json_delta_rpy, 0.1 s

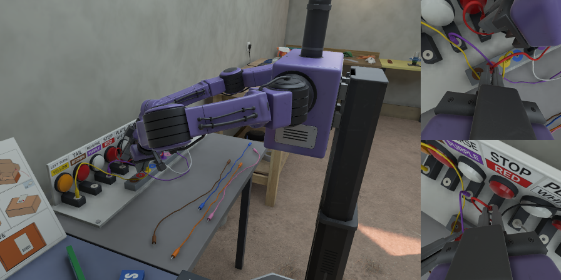R 659 99 83, 42 34 -84, 63 -78 0, 9. L 561 142 80, 44 -31 -84, -58 -82 0, 8. Base. Camera -29 1000 634, 33 -86 -40, -93 -37 4

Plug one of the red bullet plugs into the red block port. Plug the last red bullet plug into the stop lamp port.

{"right": {"grip": 0.00}, "left": {"grip": 0.00}}
